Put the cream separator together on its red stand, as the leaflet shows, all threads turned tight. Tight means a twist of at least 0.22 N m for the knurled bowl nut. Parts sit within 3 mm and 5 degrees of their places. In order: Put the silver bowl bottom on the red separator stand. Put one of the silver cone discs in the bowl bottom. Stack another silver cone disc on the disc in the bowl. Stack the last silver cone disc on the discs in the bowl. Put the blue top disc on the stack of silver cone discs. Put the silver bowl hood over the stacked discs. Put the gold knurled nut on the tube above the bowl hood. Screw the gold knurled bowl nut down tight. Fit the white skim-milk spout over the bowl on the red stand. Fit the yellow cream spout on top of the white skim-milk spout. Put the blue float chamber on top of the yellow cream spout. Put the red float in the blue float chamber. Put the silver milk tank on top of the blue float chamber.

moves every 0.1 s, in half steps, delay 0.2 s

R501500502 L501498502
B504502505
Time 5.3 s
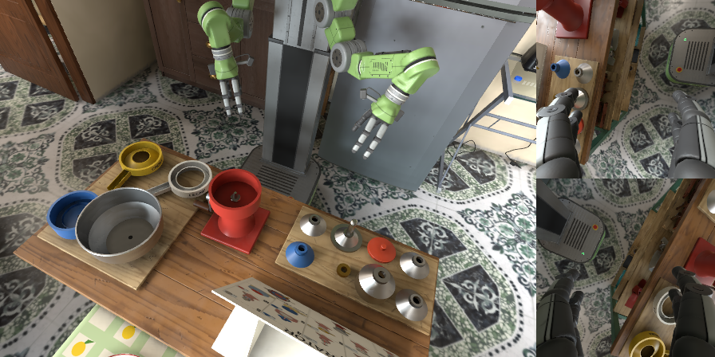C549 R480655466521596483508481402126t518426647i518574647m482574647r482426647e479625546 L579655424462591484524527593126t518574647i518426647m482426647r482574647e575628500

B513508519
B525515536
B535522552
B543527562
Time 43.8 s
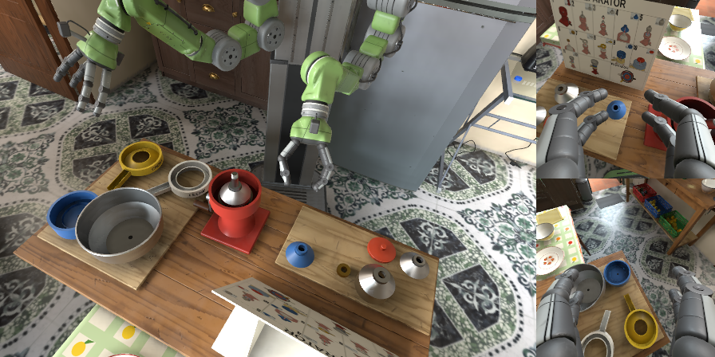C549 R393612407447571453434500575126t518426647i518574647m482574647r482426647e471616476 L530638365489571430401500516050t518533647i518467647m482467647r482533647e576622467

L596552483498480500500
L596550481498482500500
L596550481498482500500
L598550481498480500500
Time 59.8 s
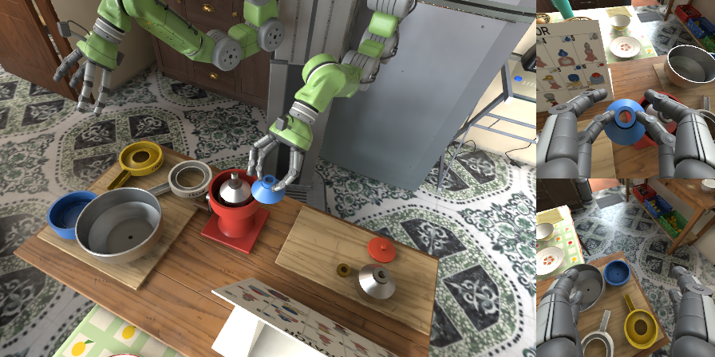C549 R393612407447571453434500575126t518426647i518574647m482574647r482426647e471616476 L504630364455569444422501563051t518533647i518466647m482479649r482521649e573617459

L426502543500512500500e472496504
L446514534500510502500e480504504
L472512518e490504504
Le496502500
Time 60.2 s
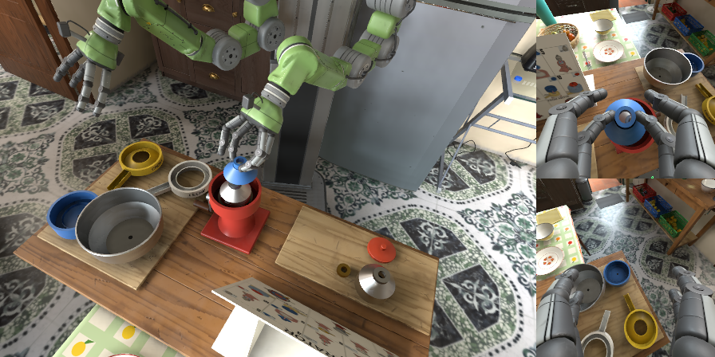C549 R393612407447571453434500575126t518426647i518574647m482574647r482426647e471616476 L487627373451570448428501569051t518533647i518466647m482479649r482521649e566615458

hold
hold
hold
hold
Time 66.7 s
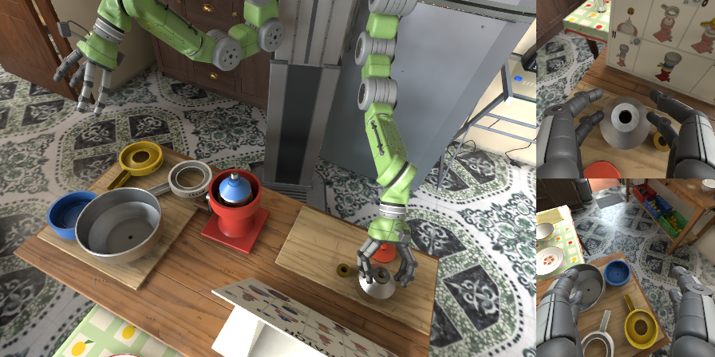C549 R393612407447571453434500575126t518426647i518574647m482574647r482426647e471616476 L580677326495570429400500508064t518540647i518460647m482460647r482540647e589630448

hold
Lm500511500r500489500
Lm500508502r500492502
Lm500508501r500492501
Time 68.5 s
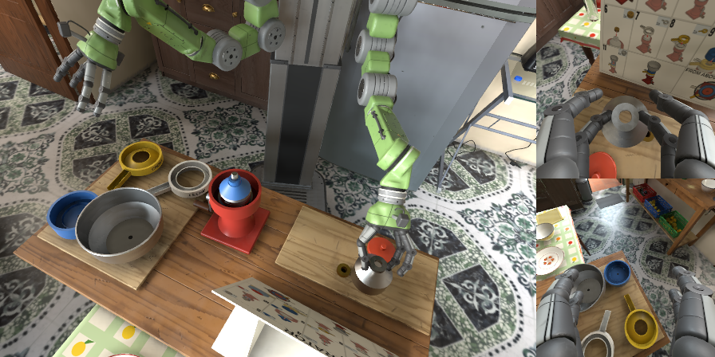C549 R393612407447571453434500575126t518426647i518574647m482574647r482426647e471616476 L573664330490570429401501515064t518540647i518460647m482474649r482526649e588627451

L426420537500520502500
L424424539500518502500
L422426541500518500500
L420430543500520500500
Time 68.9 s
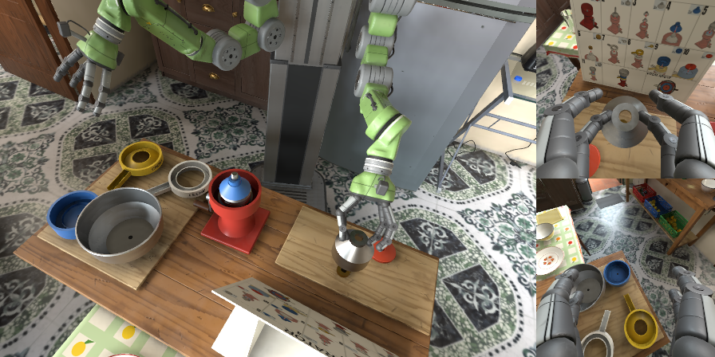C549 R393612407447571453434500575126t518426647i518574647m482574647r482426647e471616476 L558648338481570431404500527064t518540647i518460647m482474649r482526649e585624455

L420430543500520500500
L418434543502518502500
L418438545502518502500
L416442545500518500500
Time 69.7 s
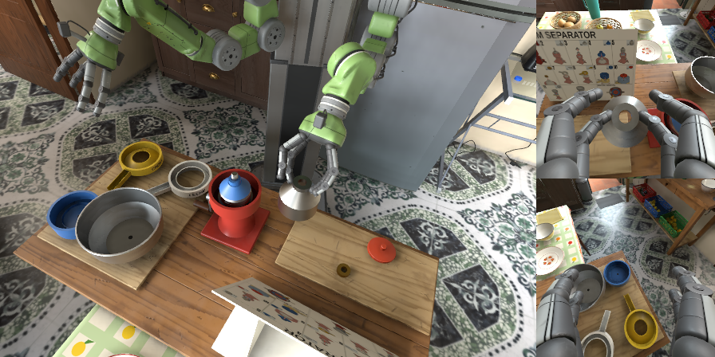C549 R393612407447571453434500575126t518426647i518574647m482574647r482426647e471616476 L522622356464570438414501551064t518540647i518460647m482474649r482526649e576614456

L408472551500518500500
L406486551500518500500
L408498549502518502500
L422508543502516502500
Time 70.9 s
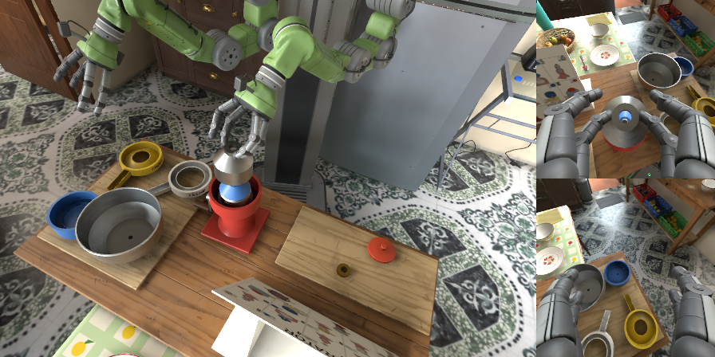C549 R393612407447571453434500575126t518426647i518574647m482574647r482426647e471616476 L485618375450570449429500570064t518540647i518460647m482474649r482526649e563610457

L504548500504500498500
L504550502
L504552502
L502552504
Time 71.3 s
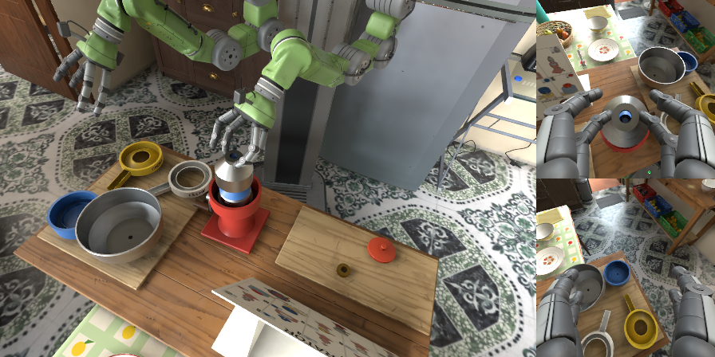C549 R393612407447571453434500575126t518426647i518574647m482574647r482426647e471616476 L485626374451572451429500570064t518540647i518460647m482474649r482526649e563612457

L502550504
L502550504
L502540502
L504526502
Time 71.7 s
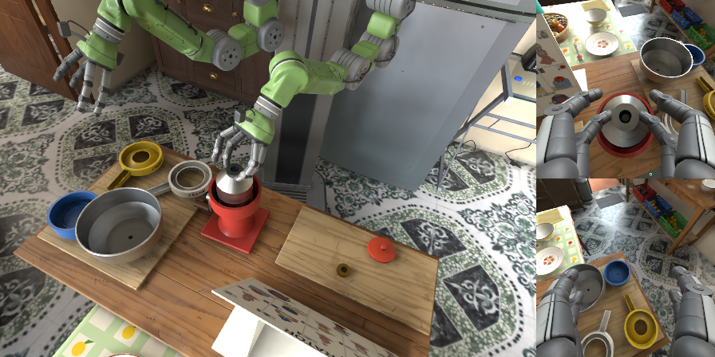C549 R393612407447571453434500575126t518426647i518574647m482574647r482426647e471616476 L485638374451572451429500570064t518540647i518460647m482474649r482526649e565617459

L504510502
hold
L502498502
hold
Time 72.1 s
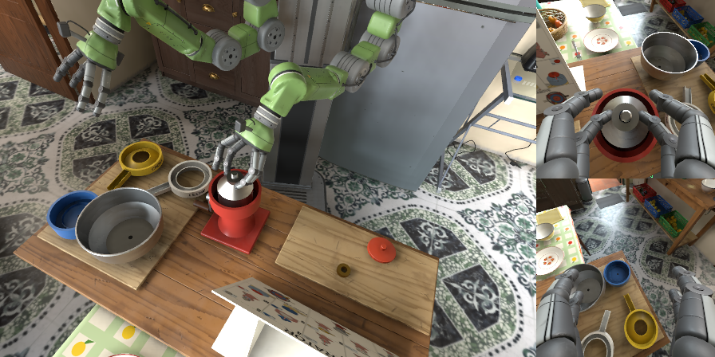C549 R393612407447571453434500575126t518426647i518574647m482574647r482426647e471616476 L485643374451572451429500570064t518540647i518460647m482474649r482526649e566619460

L502500502m500508498r500492498
Lm500503500r500497500e492520492
Lt500501500i500499500m500499500r500501500e492520492
Lt500502500i500498500m500499500r500501500
L502494502t500503500i500497500m500498500r500502500
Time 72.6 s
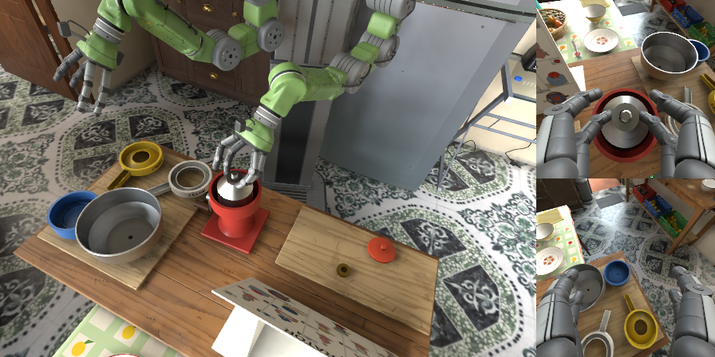C549 R393612407447571453434500575126t518426647i518574647m482574647r482426647e471616476 L485643374451572451429500570064t518540647i518460647m482474649r482527649e566620460

Re500498500 L502474502t500503500i500497500m500498500r500502500e494498492
L508452502500498500500t500505500i500494500m500494499r500506499
L534448498500492500500t500503500i500497500m500492498r500508498
L566464493500486500500t500500499i500499500m500489498r500511498
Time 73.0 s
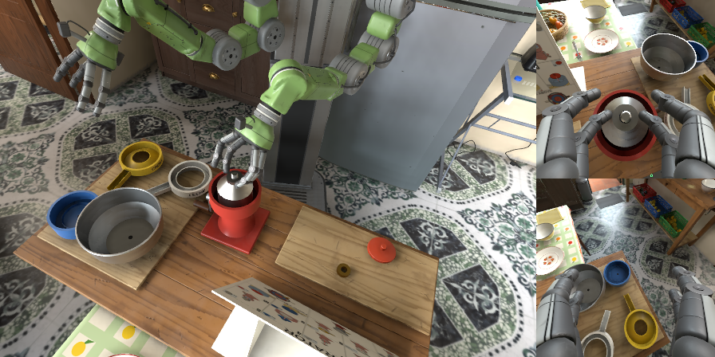C549 R393612407447571453434500575126t518426647i518574647m482574647r482426647e471616476 L485640374451572451429500570070t518543647i518457647m482472649r482529649e565621459

L592490487500484500500t500497500i500503500m500491498
L606512483500482500500t500496500i500504500r500505499
L608530479498480500500t500496500i500505500m500498499
L606540475498480500500t500497500r500500499
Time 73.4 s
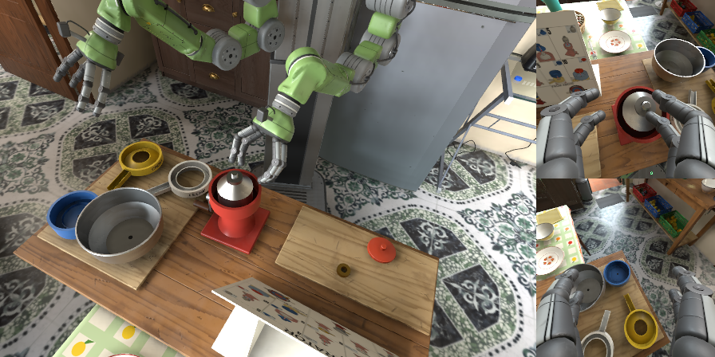C549 R393612407447571453434500575126t518426647i518574647m482574647r482426647e471616476 L500634372456572446422500563071t518543646i518456647m482461647r482540647e570620461

L602546473498480500500
L598550471500480500500
L594556469500480500500
L592560465498480500500
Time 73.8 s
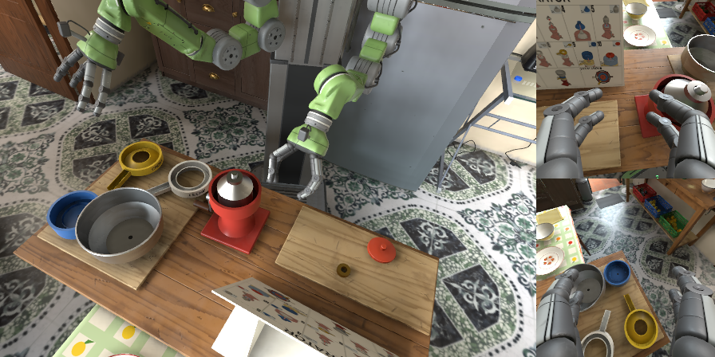C549 R393612407447571453434500575126t518426647i518574647m482574647r482426647e471616476 L522643366464571440414500551064t518540646i518460647m482460646r482540646e579625467

L588562463498480500500
L584564461498478500500
L578568457498478500500
L574572453498480500500
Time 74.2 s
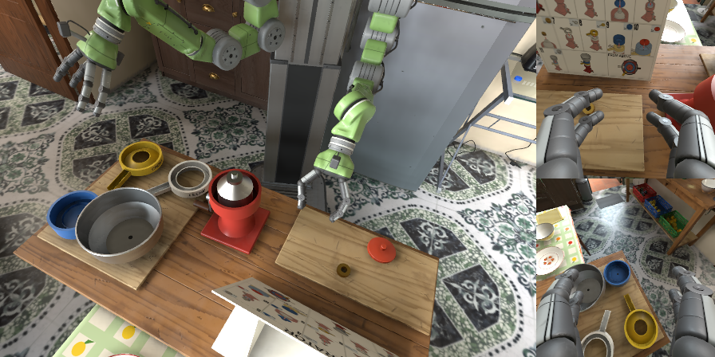C549 R393612407447571453434500575126t518426647i518574647m482574647r482426647e471616476 L541656358472571435408499539064t518540646i518460647m482460646r482540646e584630469

L568576449498480500500
L562576449498480500500
L548566456498484498500
L534552464498488498500
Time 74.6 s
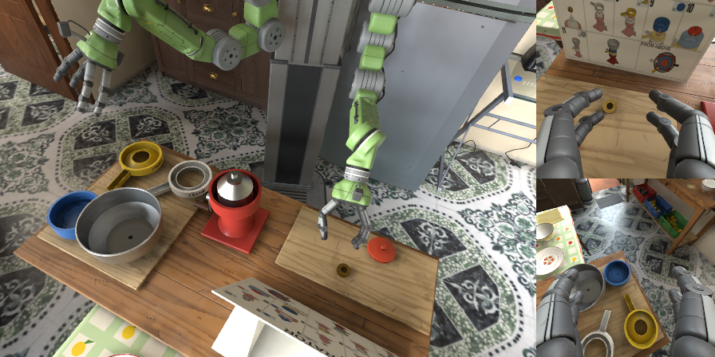C549 R393612407447571453434500575126t518426647i518574647m482574647r482426647e471616476 L555670349481570432403499526064t518540646i518460647m482460646r482540646e586634466

L518528480498492500500
L506508494
hold
hold
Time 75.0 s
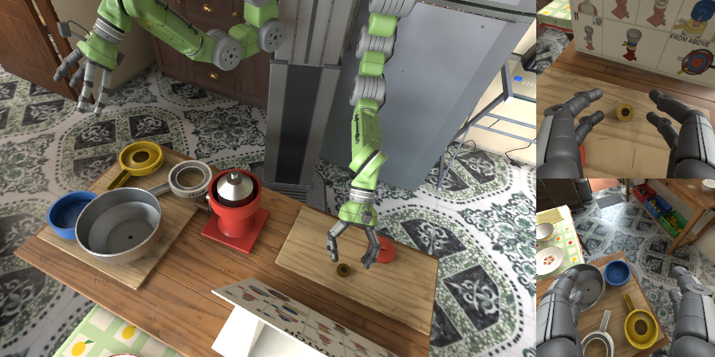C549 R393612407447571453434500575126t518426647i518574647m482574647r482426647e471616476 L563682340488570429401500517064t518540646i518460647m482460646r482540646e586636461

hold
hold
Re504492502 L500514496m500501500r500499500e498488492
L500528492t500494500i500509499m500509500r500491500e498492488
L500534490t500498500i500502500m500502500r500498500
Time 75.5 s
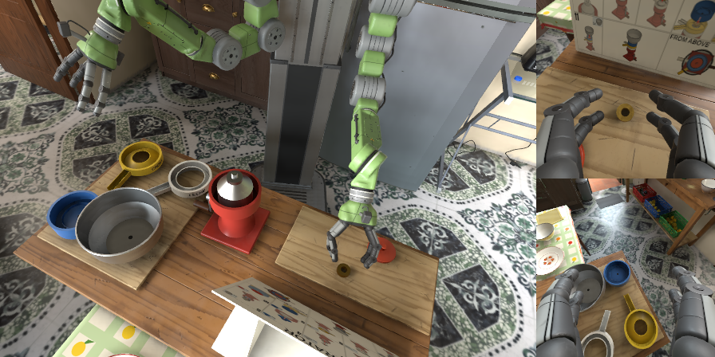C549 R393612407447571453434500575126t518426647i518574647m482574647r482426647e471616476 L563681341488570429401500517064t518540646i518460647m482460646r482540646e586636461

L500538490t500496500i500506500m500506500r500494500
L498532490t500499500i500499500m500499500r500501500
L500528492
L500514496i500499500m500499500
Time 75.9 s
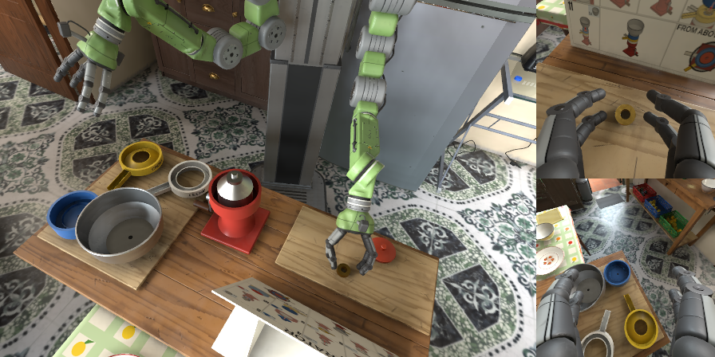C549 R393612407447571453434500575126t518426647i518574647m482574647r482426647e472615477 L562688338488570429401500517056t518537646i518464647m482464646r482535646e585636458

hold
hold
hold
Lm500510500r500490500
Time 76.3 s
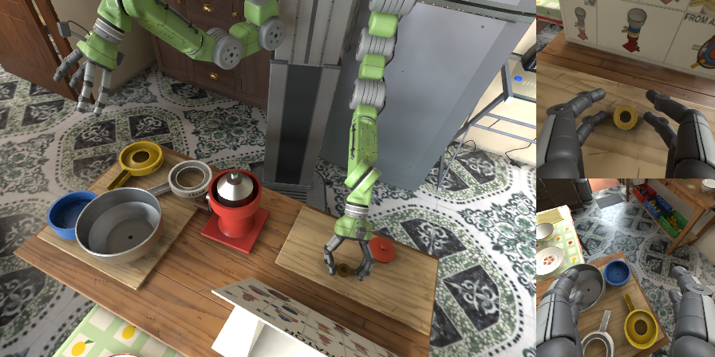C549 R393612407447571453434500575126t518426647i518574647m482574647r482426647e472615477 L562693337488570429401500517055t518536646i518464647m482464646r482536646e585636456

Lm500506502r500494502
Lm500506502r500494502
Lm500507501r500493501
Lm500509500r500491500
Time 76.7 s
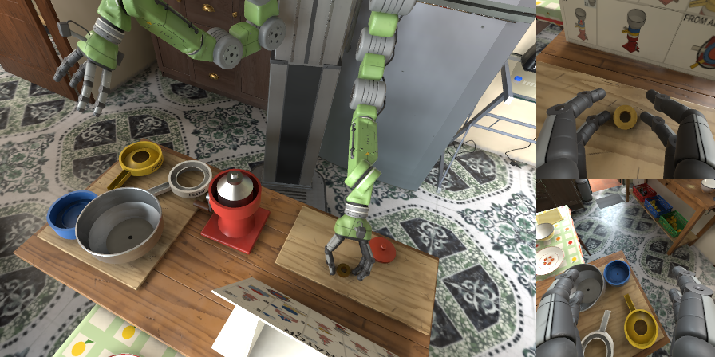C549 R393612407447571453434500575126t518426647i518574647m482574647r482426647e472615477 L562692337488570429401500517055t518536646i518464647m482470648r482530648e585636456

Lm500509499r500490499
Lm500510499r500490499
Lm500510499r500490499
hold
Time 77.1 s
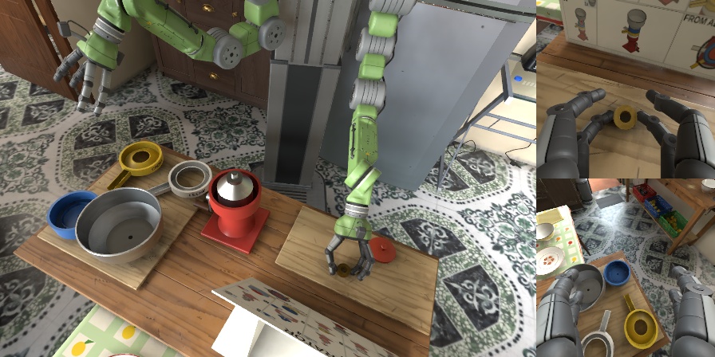C549 R393612407447571453434500575126t518426647i518574647m482574647r482426647e472615477 L562692337488570429401500517055t518536646i518464647m482476648r482524648e585636456

Lr500490498
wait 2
L500482502
L498462504500502500500
L484438508498508500500
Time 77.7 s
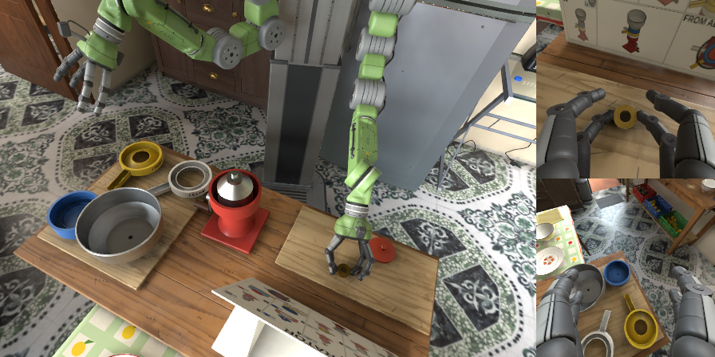C549 R393612407447571453434500575126t518426647i518574647m482574647r482426647e472615477 L562692337488570429401500517055t518536646i518464647m482476649r482523649e585636456

L470424518500512500500
L456414524500516500500
L448412528500516500500
L440414531500518500500
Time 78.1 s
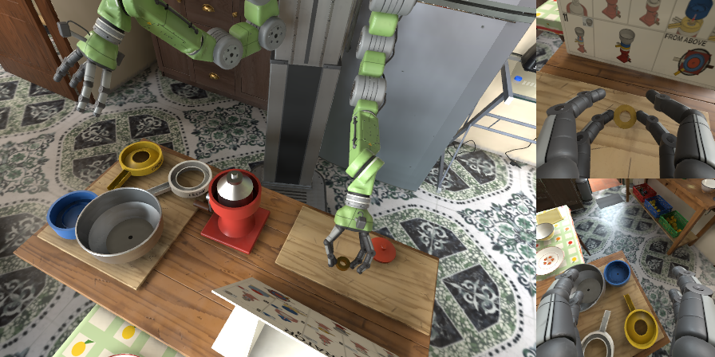C549 R393612407447571453434500575126t518426647i518574647m482574647r482426647e472615477 L558681339484570430402500522055t518536646i518464647m482476650r482523649e585634458

L438416531500518500500
L436420533500518500500
L434424535500518500500
L430428537500518502500
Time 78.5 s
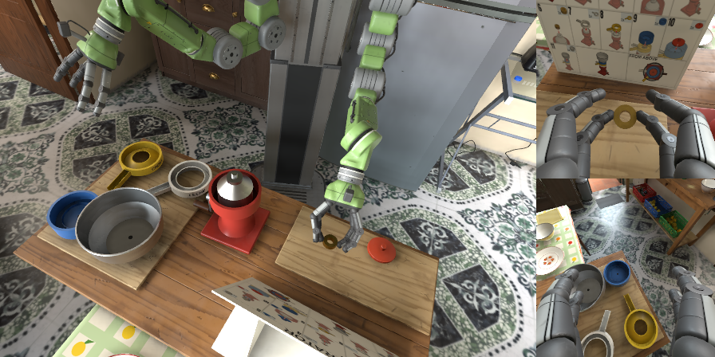C549 R393612407447571453434500575126t518426647i518574647m482574647r482426647e472615477 L546663345476569432406500534055t518536646i518464647m482476650r482523649e583630461

L428430537500518502500
L424434539502518500500
L422440541502518500500
L420446541500518500500
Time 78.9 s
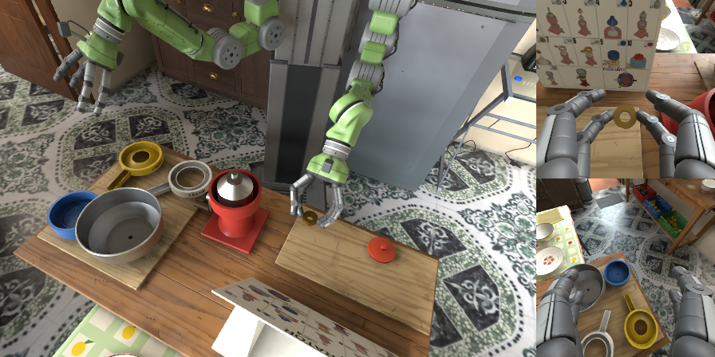C549 R393612407447571453434500575126t518426647i518574647m482574647r482426647e472615477 L531648352468569435411500545055t518536646i518464647m482476650r482523649e580625462

L418452543500518500500
L414460545500518502500
L410468547500518502500
L410478547500518500500
